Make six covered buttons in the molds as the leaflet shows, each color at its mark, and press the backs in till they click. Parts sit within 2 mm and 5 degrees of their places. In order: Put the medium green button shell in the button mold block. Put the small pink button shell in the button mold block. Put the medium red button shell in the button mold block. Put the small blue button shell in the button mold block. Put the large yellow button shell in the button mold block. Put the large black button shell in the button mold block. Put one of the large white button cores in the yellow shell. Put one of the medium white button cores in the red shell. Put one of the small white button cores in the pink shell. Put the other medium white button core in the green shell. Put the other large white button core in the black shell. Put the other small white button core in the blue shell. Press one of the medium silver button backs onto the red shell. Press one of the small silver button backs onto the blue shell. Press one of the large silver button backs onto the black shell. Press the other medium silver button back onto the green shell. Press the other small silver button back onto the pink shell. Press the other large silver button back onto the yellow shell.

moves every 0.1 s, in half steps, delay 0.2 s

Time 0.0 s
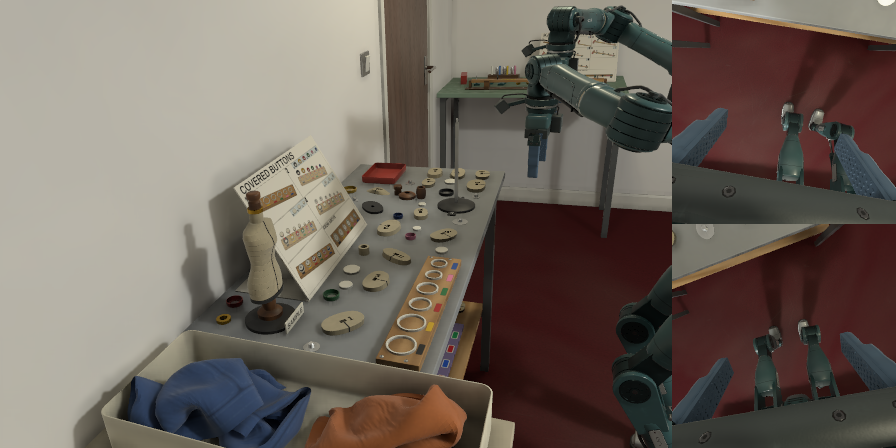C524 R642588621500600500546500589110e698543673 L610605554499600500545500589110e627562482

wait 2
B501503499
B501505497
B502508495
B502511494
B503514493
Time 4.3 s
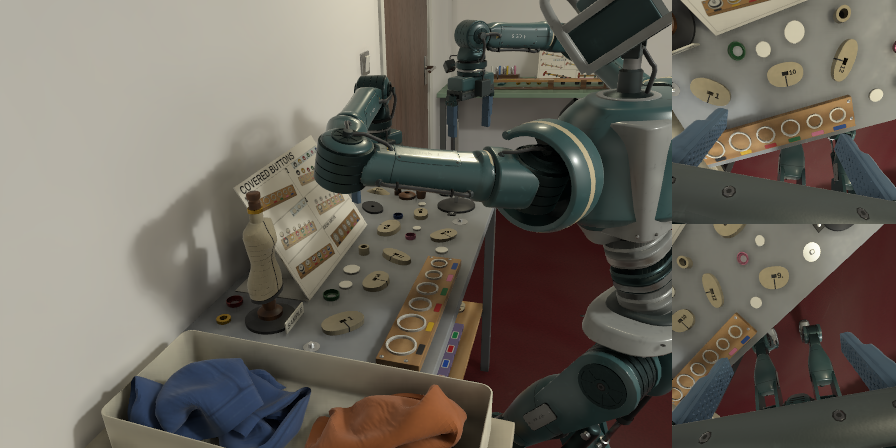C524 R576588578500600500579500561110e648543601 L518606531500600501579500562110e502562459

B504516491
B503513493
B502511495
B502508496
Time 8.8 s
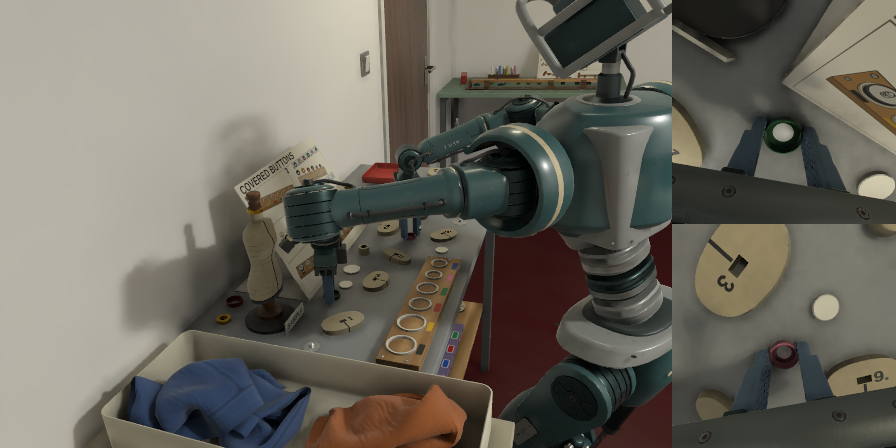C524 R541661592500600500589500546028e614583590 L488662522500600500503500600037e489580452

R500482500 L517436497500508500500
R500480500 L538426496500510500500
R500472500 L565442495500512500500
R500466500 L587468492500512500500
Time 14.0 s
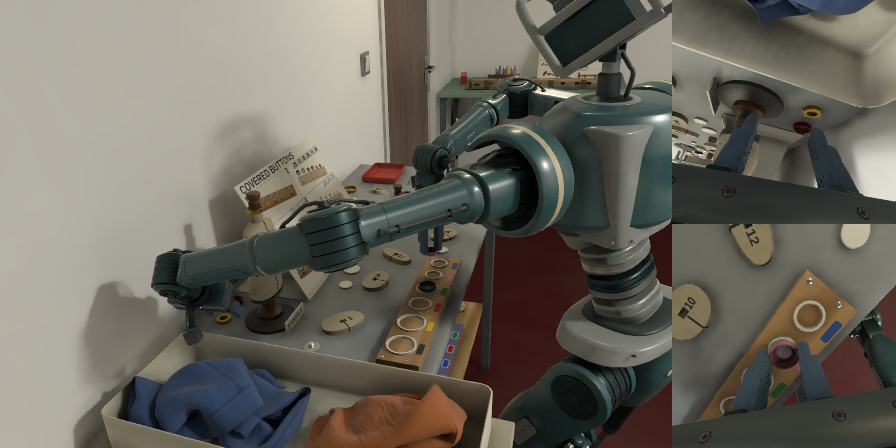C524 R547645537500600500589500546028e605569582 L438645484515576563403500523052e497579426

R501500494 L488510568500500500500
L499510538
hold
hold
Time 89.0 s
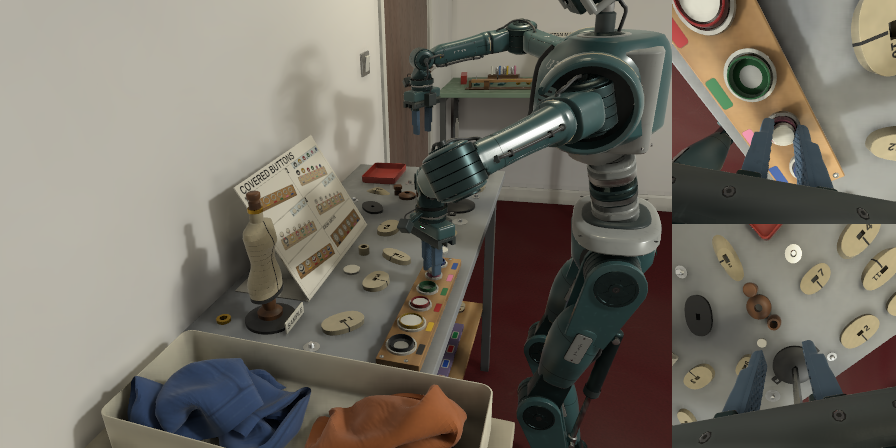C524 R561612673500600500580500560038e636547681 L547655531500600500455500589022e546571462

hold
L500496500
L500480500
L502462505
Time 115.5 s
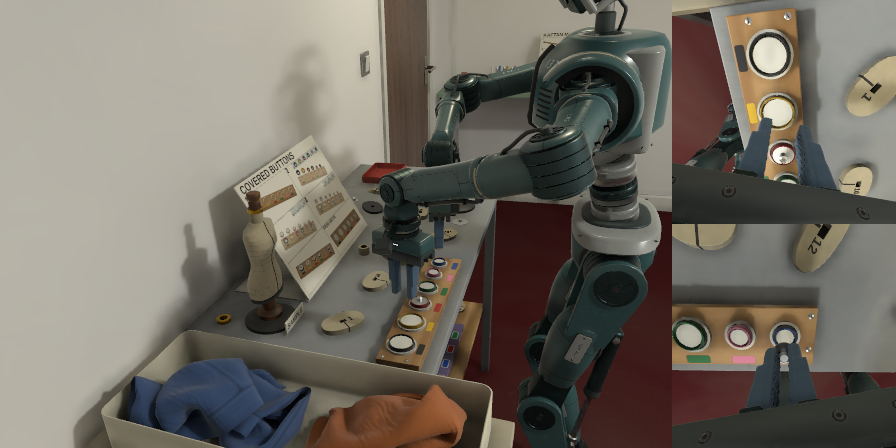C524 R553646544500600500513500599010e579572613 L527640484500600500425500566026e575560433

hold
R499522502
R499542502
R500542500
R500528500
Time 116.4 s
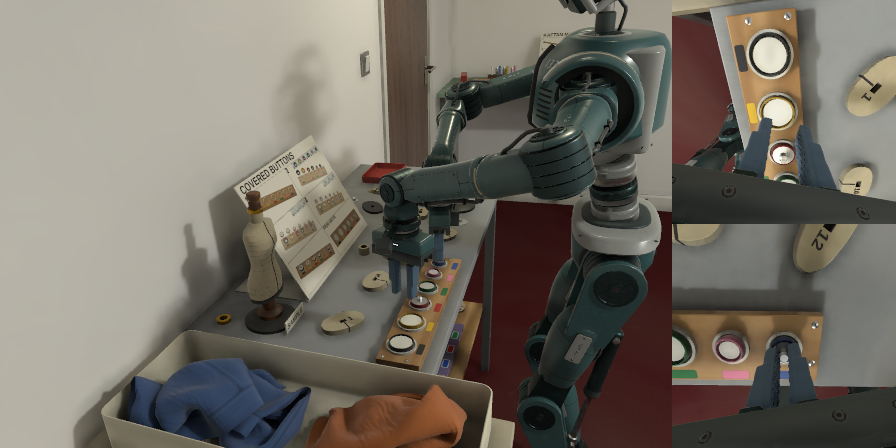C524 R553654544500600500513500599010e580576612 L527640484500600500425500566026e575560433

R499520502
R499524502
R500522500
R500518500
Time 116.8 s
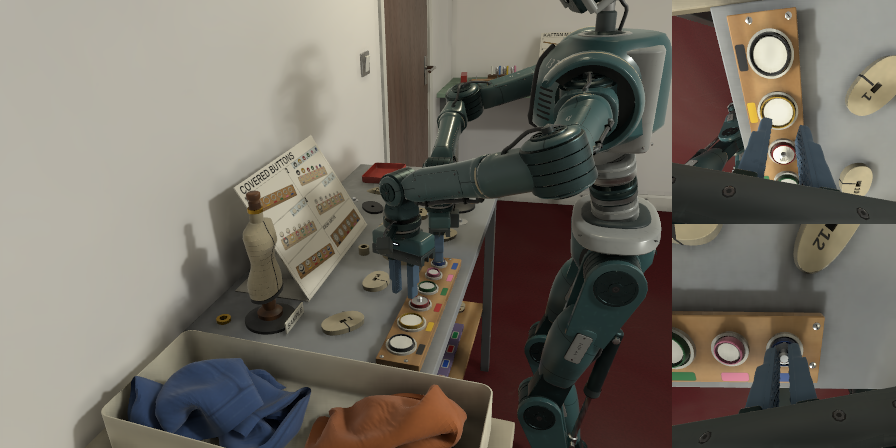C524 R553655544499600500513500599010e580577611 L527640484500600500425500566026e575560433

R500510500
R500502500 L498500499
R500494500
R500488500
hold
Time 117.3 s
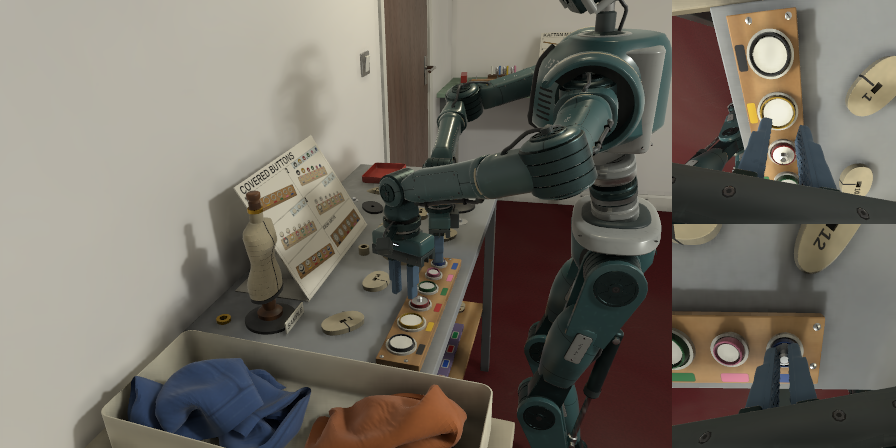C524 R553655544500600500513500599010e580577611 L527640484500600500425500566026e575560433

hold
R500498500
hold
R500500500
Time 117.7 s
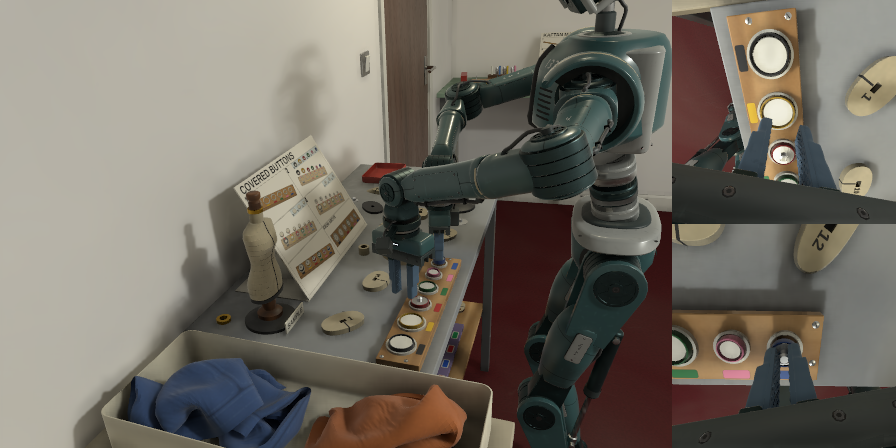C524 R553654544500600500513500599010e580576612 L527640484500600500425500566026e575560433

R500506500
R500508500500500500511
R500506500
hold
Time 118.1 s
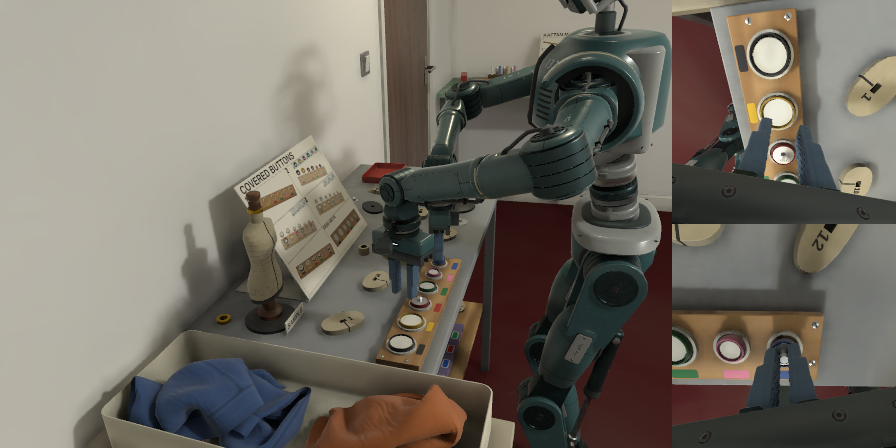C524 R553654544500600500513500599010e580576612 L527640484500600500425500566026e575560433

hold
R500496500500502500500 L501500503
R500478500500504500500 L507502517500502500500
R500454504500508500500 L513502536500504500500
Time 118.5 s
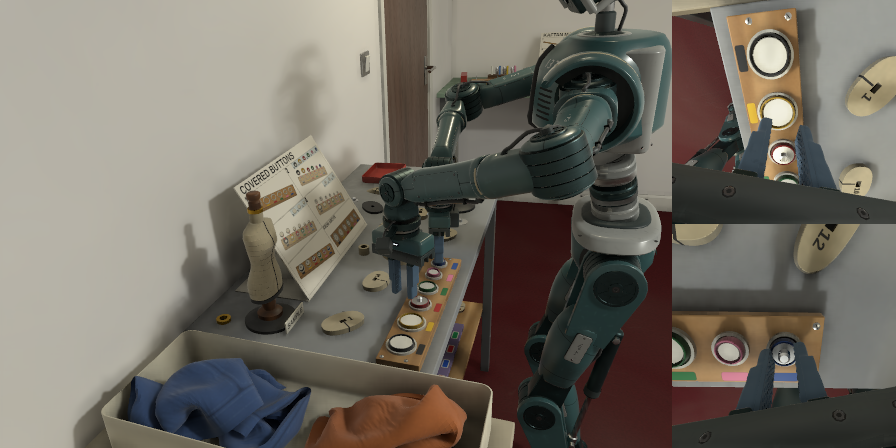C524 R553655544500600500513500599021e580576612 L527640484500600500425500566026e575560433

R501434525500514500500 L522502555499506502500
R500428549500516500505 L527502567499508502500
R499446578500518500500 L530502578500510500500e454500529
R501472597500520500500 L533504581500510500500e447498538
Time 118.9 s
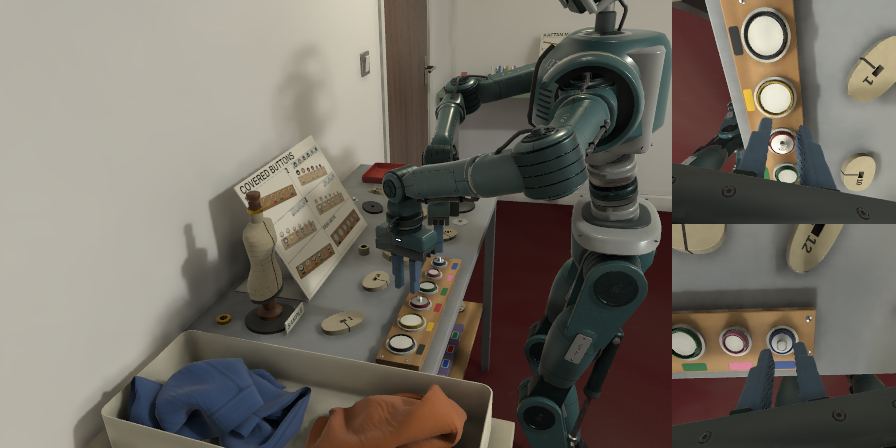C524 R553646546500600500519500598021e580572615 L529640491500600500426500567026e572561435

R502492608501520498500 L532504583500508500500
R501500610501518498500 L535504582500508500500
R502502608500518500500 L534502584500510500500
R500500607500518500500 L534502584500510500500
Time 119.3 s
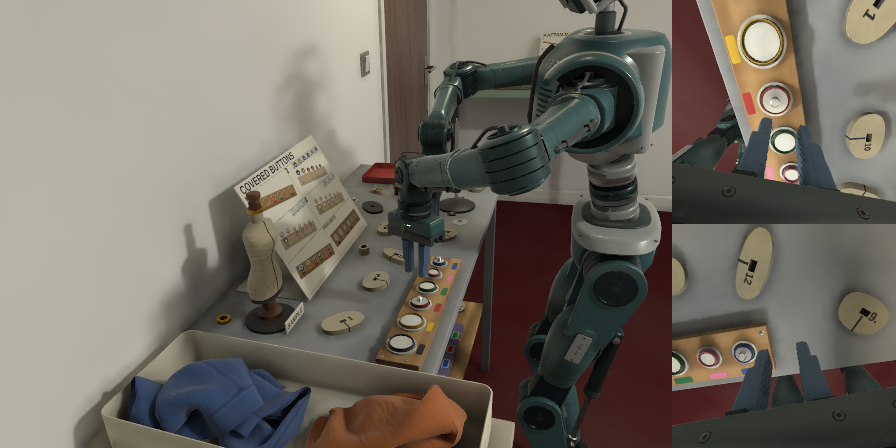C524 R553638562499600500531500595026e583566633 L535641506500600500431500572026e561561442

R500500607501518498500 L532502583500510500500
R502500608501518498500 L533504581501510498500
R502500608500520500500 L534504584501510498500e452508579
R502500608500520500500 L534504584502508501500e456508583
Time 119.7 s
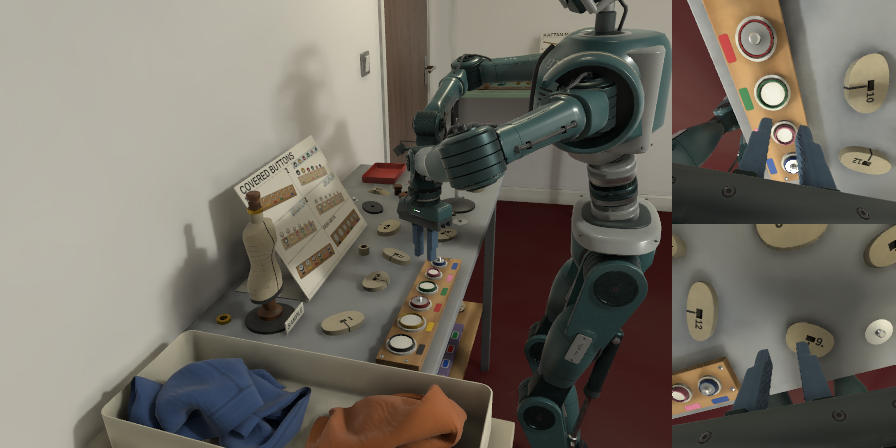C524 R553638589500600500545500589026e592564651 L543641526500600499436500577026e549563455

R502502608500518500500 L534502584502508501500e462510589
R500500607500518500500 L535502582500510500500
R500500607503518499500 L532502583500510500500
R500500607501518498500 L532504583500510500500
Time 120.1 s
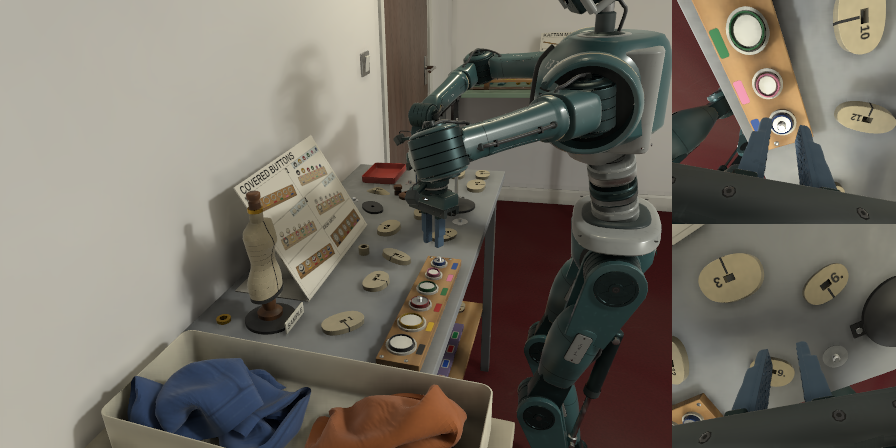C524 R554639612500600500557500582026e604563665 L550642544500600500442500581026e540565473

R502500608500520500500 L535504582501510498500
R502500608500520500500 L535502582503510499500
R502500608500518500500 L534502584502510501500
R500500607500518500500 L535504582500510500500
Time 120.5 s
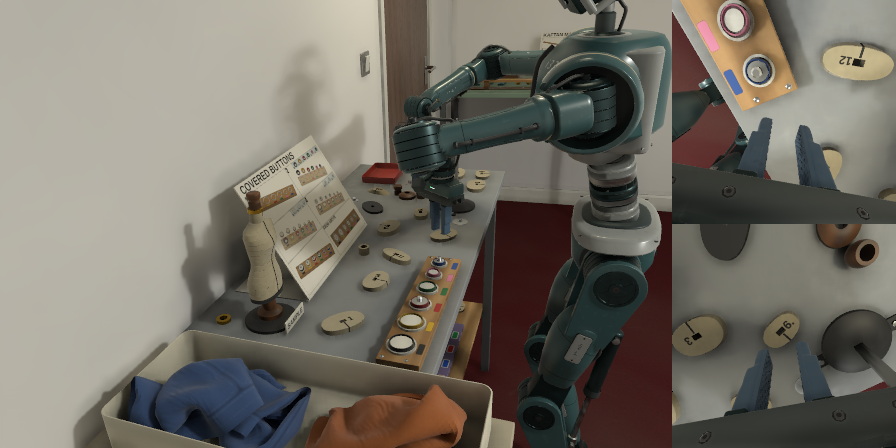C524 R553639632500600500567500575026e616563673 L556643559500600499447501585026e536569493

R500502607502518501500e527496513 L535504582500510500500
R502502608502518501500e521494511 L534502584503508499500
R502500608500520500500 L532502583503508499500
R502500608500520500500 L533504581500510500500
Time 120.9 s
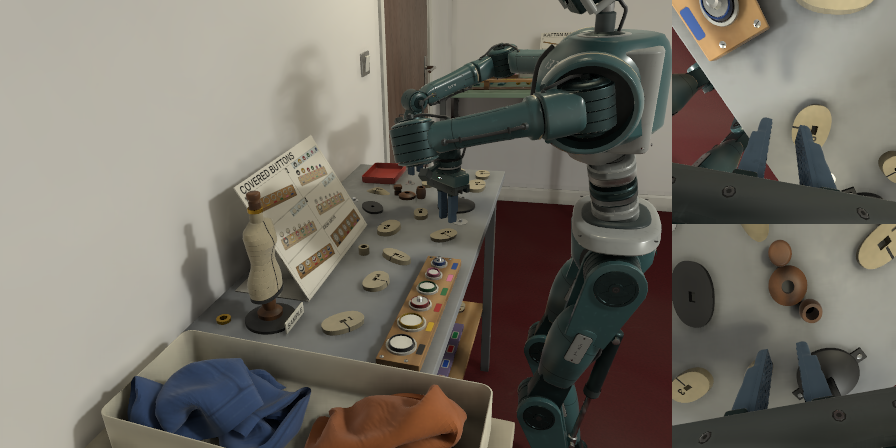C524 R553639658500600500577500563026e624562678 L565644579500600499454501589026e537572512

R500500607500518500500 L535504582500510500500
R501508606500518500500 L536508580500510500500
R501528597501520498500 L531514576502510501500
R498548584500518500500 L527520567503508499500
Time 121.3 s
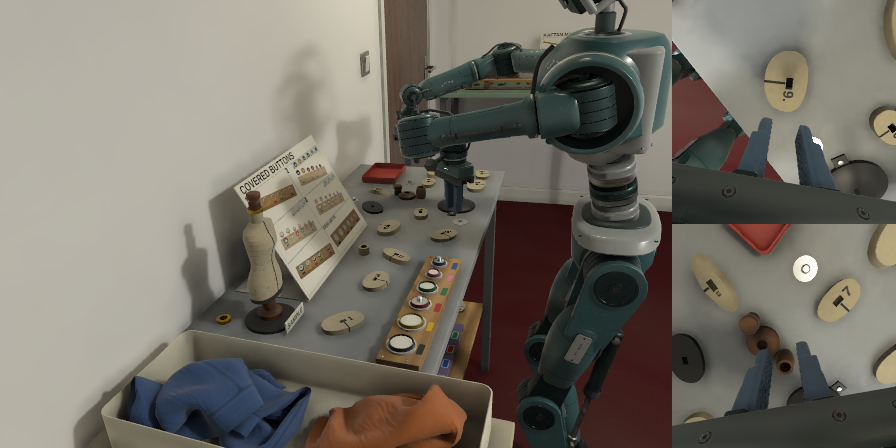C524 R554639681500600500586500552026e627563679 L571645597500600499460501592026e542574530

R499558555502514501500 L520530550503506499500
R501556525502512501500 L512534530500506500500
R499534506 L506522514
hold
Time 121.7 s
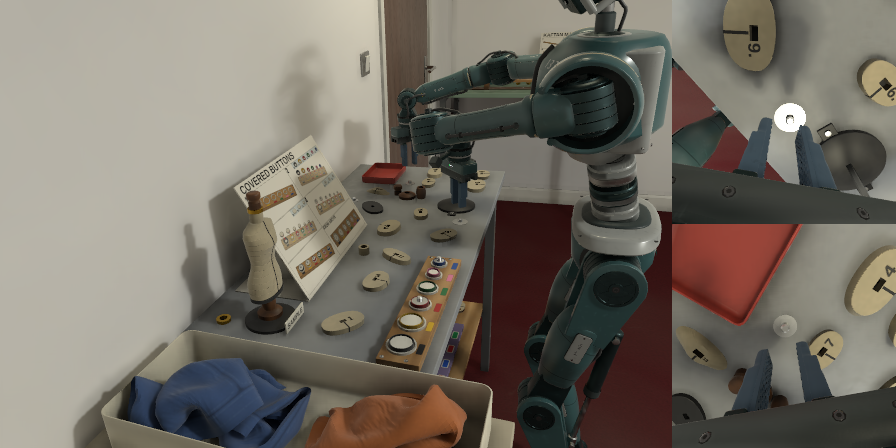C524 R554647699500600499592500540026e622569676 L577649611500600500466500594026e550577543

R498500499
hold
R500504500 L498504499
R500524500 L498524499
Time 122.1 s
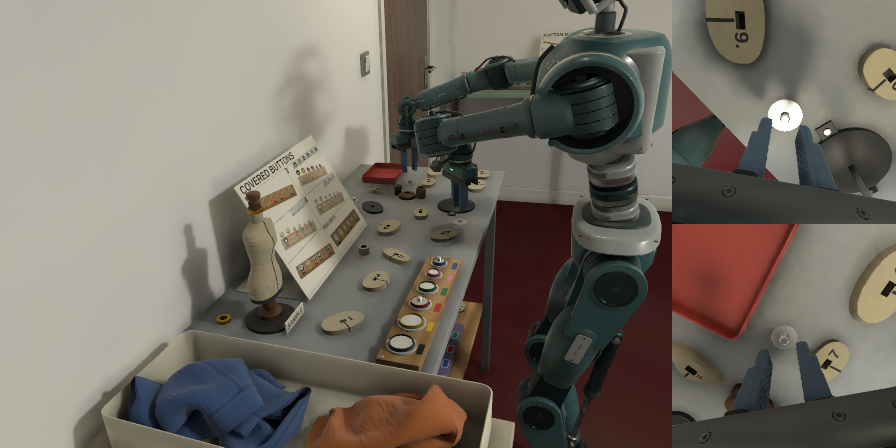C524 R554651699500600500593500538026e621571675 L578652613500600500467500595026e552579545

R500544500 L498546499
R500546500 L500548500
R500534500 L500536500
R499520497 L502522501
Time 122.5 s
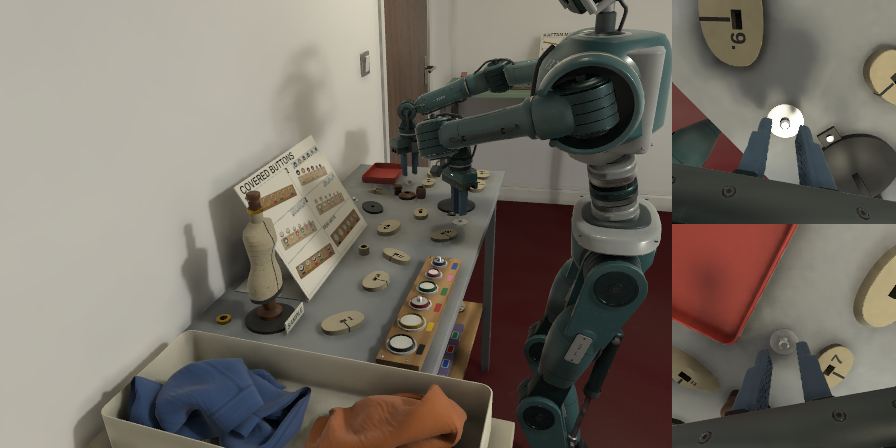C524 R554656699500600500593500538026e619574674 L578657613500600500467500595026e553581546

R498510499 L502510501
R500504500 L500504500
hold
R500500500500500500474 L498502499500500500475
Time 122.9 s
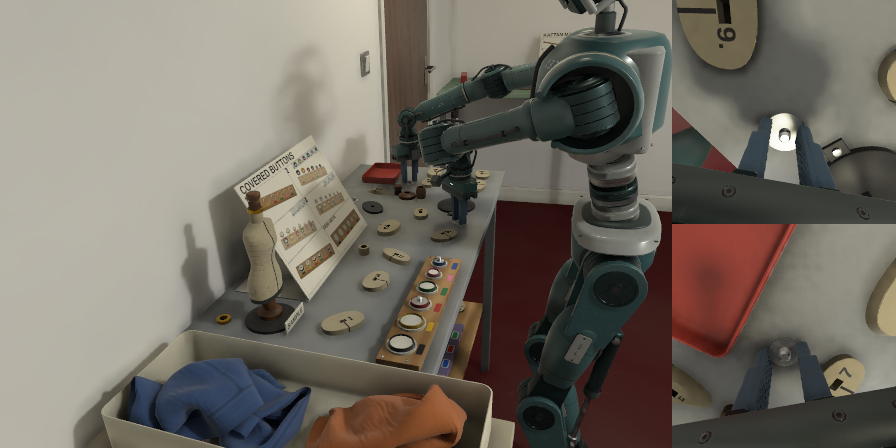C524 R554661699500600500593500538026e618576672 L578662613500600500468500595026e554584546

hold
hold
hold
L500502500
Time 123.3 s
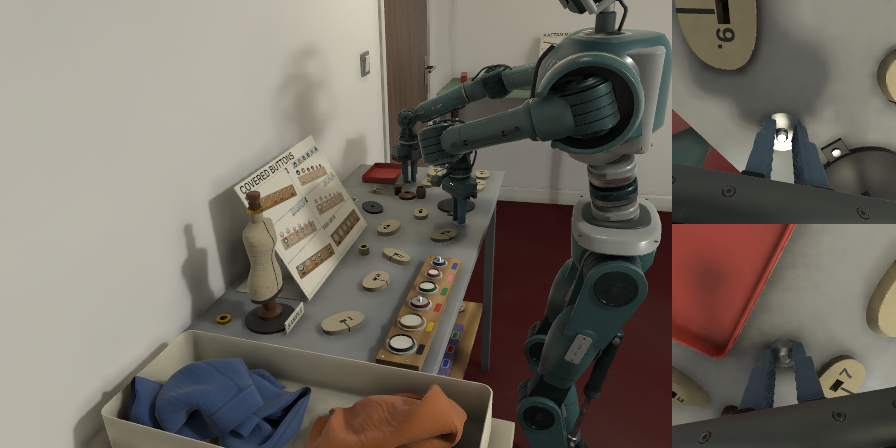C524 R554661699500600500593500538014e618577672 L578662613500600500468500595014e554584546

hold
L500498500
R500492500 L500478500
R500484500 L497452496500498500500
R502480501 L491430478
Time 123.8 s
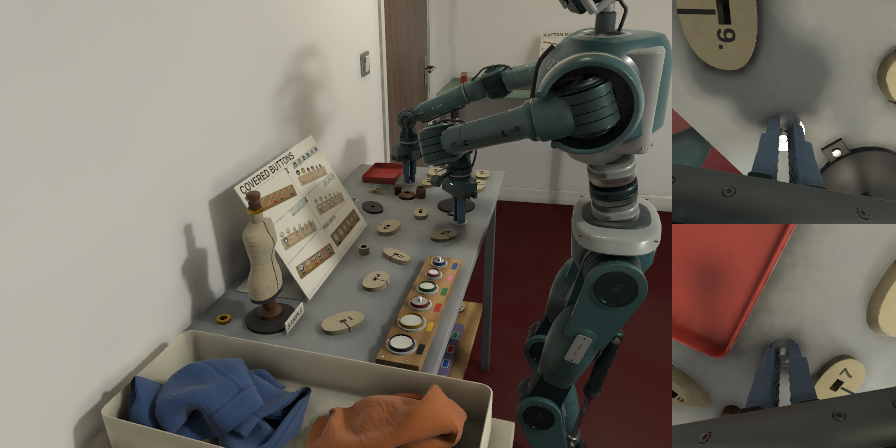C524 R554661699500600500593500538011e618577672 L578662613500600500468500595011e554584546

R502480501 L484422456500498500500
R500474500 L470442429500498500500
R498466499 L463470408500498500500
R500462500 L461490395500498500500
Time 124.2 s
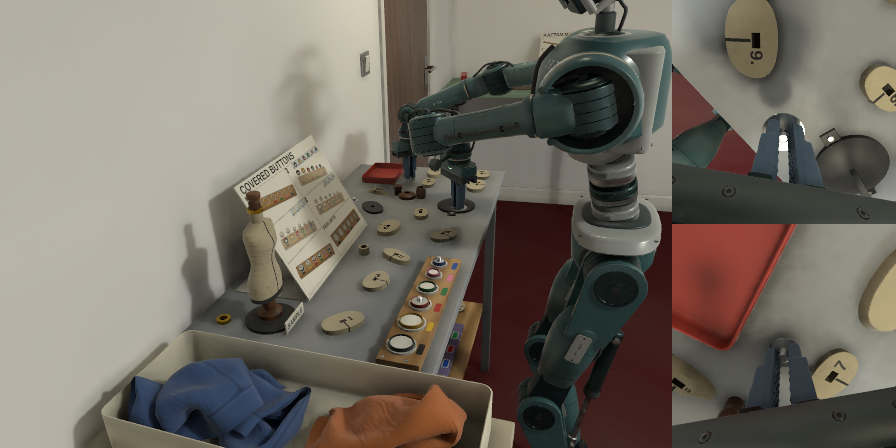C524 R554657699500600500593500538011e619574673 L575647607500600501466499594011e548577541

R500462500 L459498394498496499500
R500470500 L457502394
R500476500 L457502394
R500480500 L458502392499498502500
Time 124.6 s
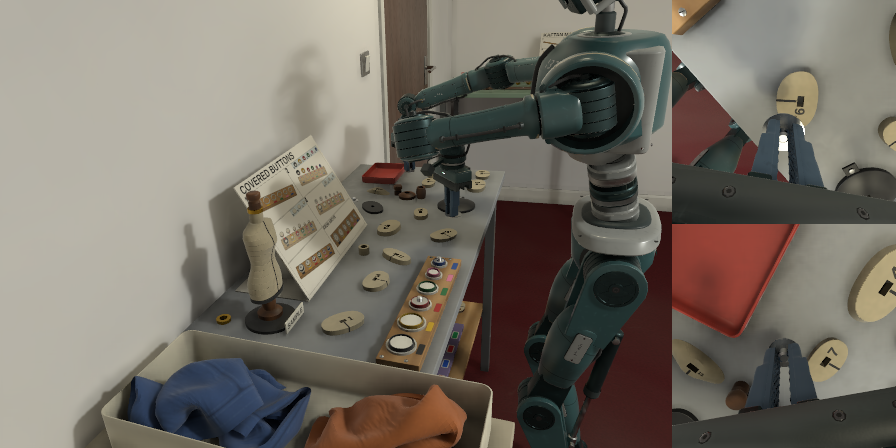C524 R554649699500600500593500538011e621570675 L567645585500600501464499593011e538572521

R500480500 L460502393
R500486500 L459500394498496499500
L459500394e513476388
L459502394
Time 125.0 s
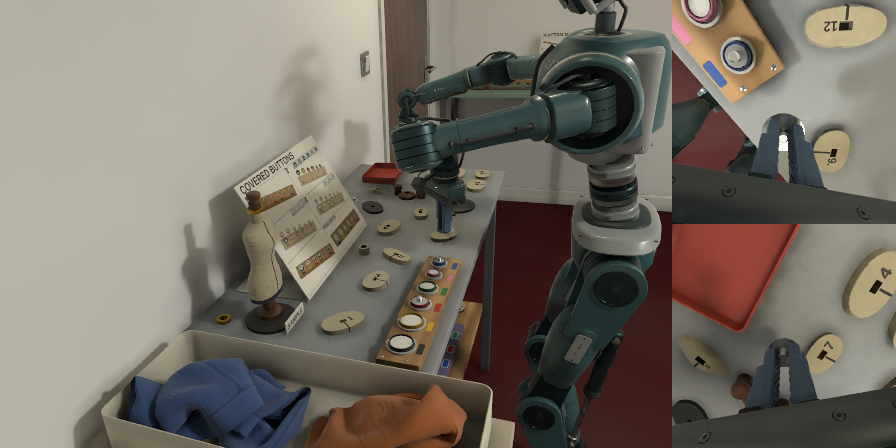C524 R554645699500600500593500538011e622568676 L558645562500600501463499593011e535570497

L459500394500498500500
L459502394
L459500394499496502500
L461500395
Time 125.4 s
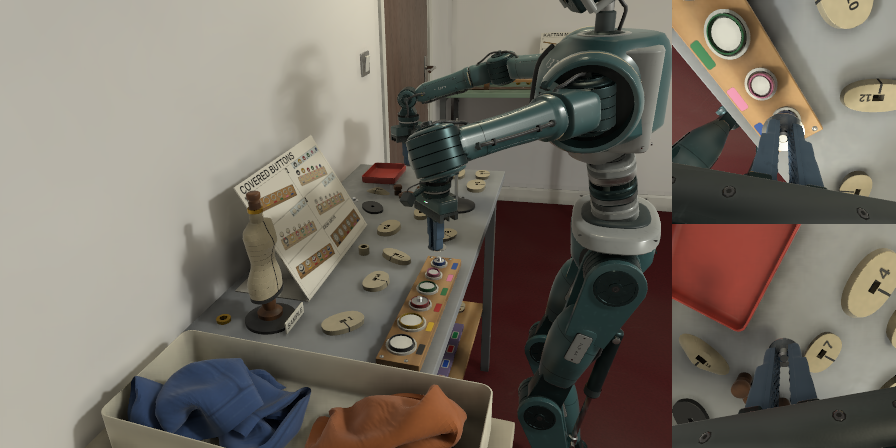C524 R554645700500600500593500538011e623568676 L550645539500600501461499592011e540565472

L461500395498498499500
L459500394498498499500
L459500394500496500500
L459500394
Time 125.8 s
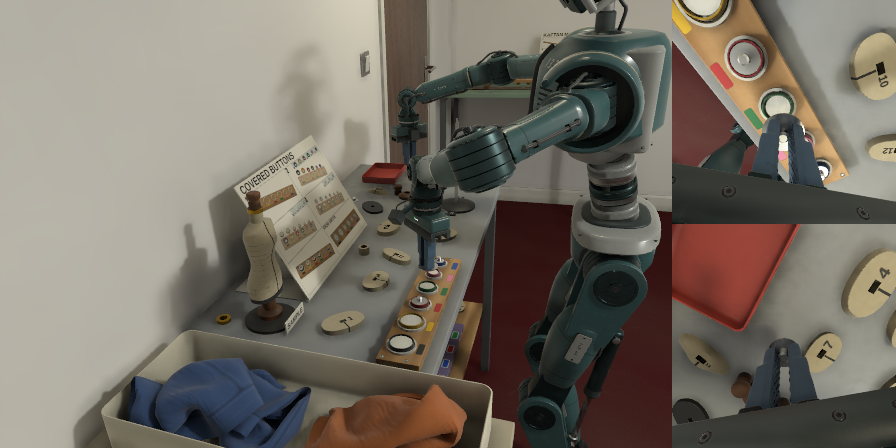C524 R554645699500600500593500538011e623568676 L542645517500600500459500591011e553563451

L461500395
L461500395498498499500
L461500395498496499500
L459502394
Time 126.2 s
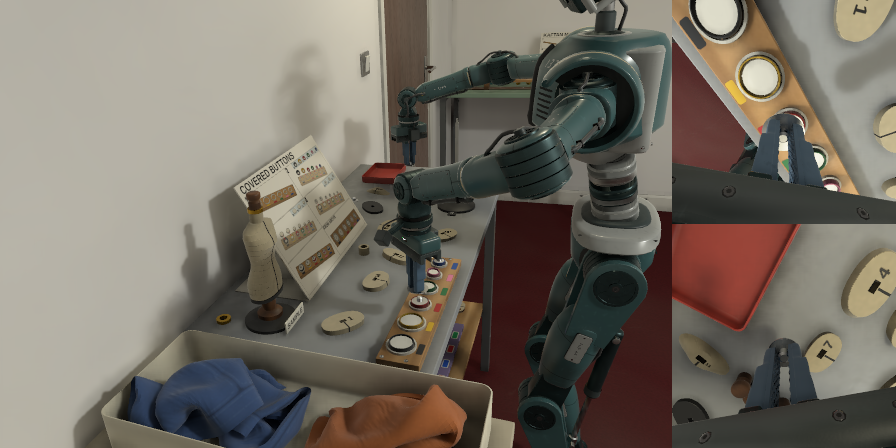C524 R554645699500600500593500538011e623568676 L533645495500600501458499591011e568561437

L461502400500498500500
L466504416
L475506438499498502500
L487504467
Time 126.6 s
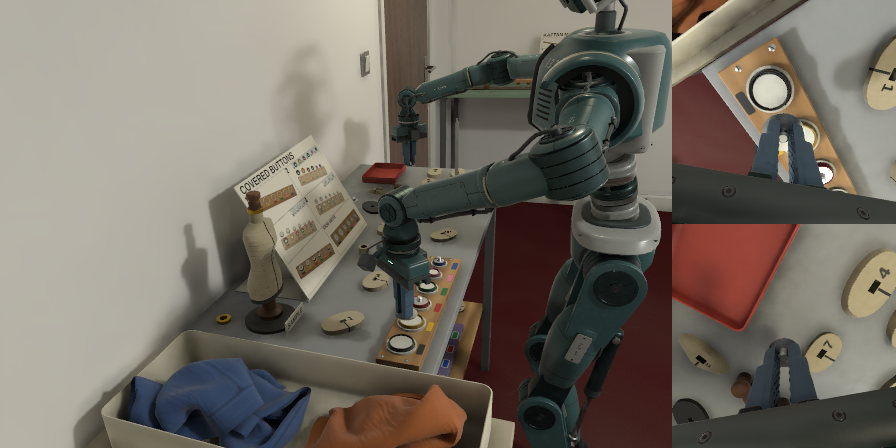C524 R554645699500600500593500538011e623568676 L525645473501600500456500590011e578560431

L495502488
hold
L500500500
L502504501
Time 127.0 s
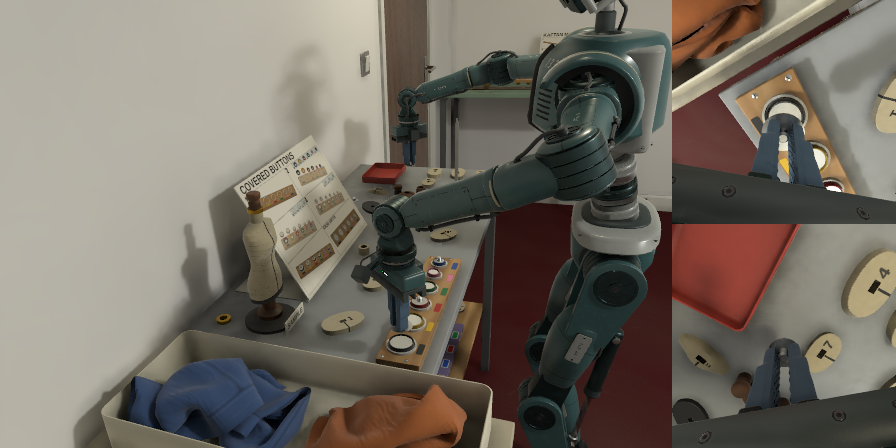C524 R554645700500600500593500538011e623568676 L522646466500600500455500589011e580560430

L499522502
L496540504
L496540503
L499528502
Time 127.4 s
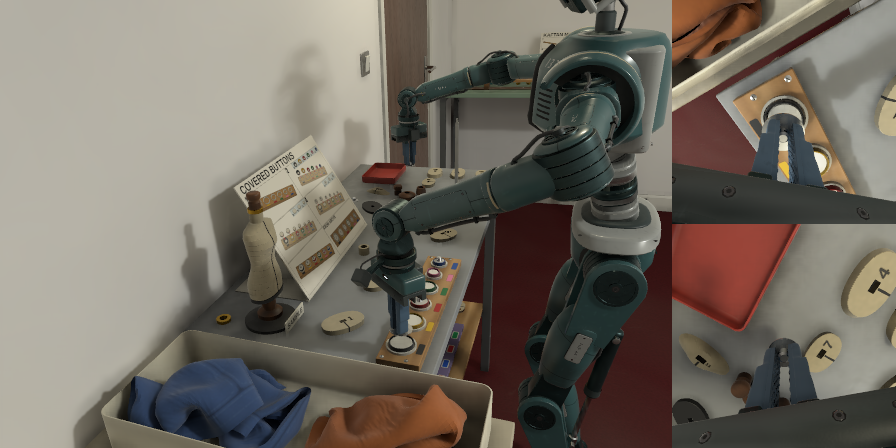C524 R554645700500600500593500538011e623568676 L522649467500600500455500589011e579560431

L500516500
L502512501
L500512500
L499514502
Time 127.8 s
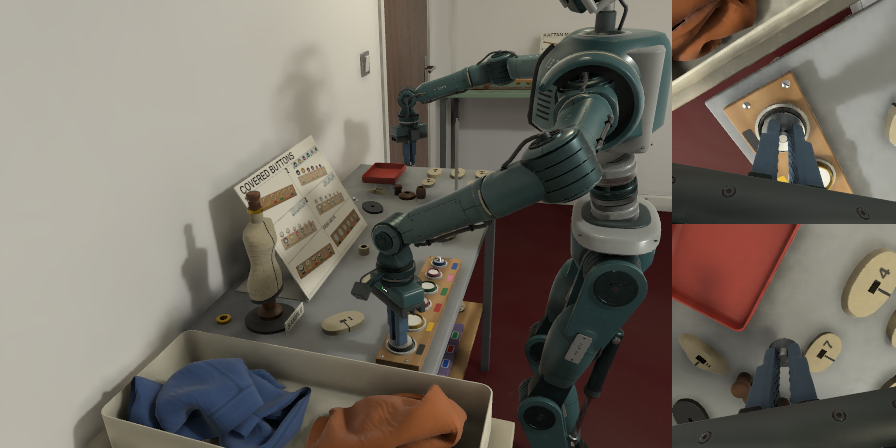C524 R554645699500600500593500538011e623568676 L522655467500600500455500590011e576561432

L500520500
L500524500
hold
hold
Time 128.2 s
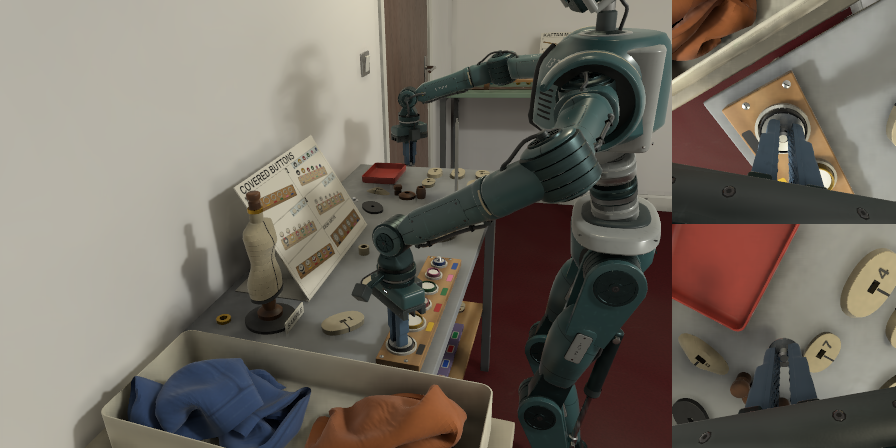C524 R554645700500600500593500538011e622568676 L522655467499600500455500589011e575561433

L500514500
R496500498 L500506500
L500498500
L499492502
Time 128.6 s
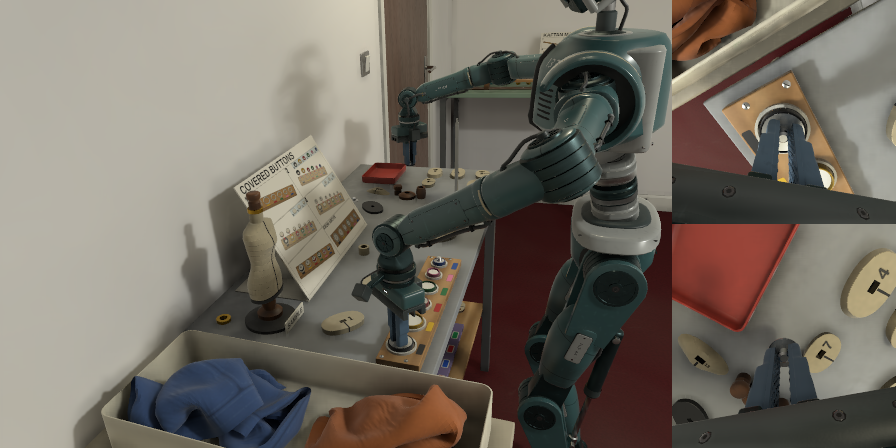C524 R554645700500600500593500538011e622568676 L522655467500600499455500589011e575561433

L497492501
hold
L500498500
hold
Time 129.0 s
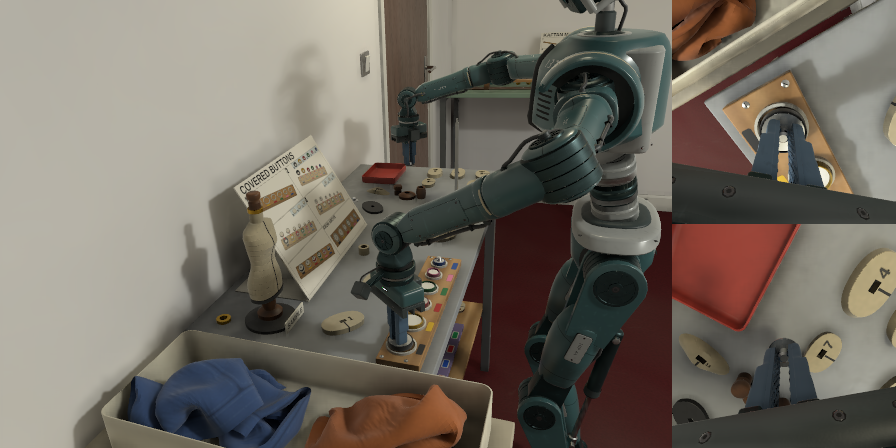C524 R554645699500600500593500538011e623568676 L522654467500600500455500590011e576561432

L500500500
L500504500
L500508500501500498510
L500508500
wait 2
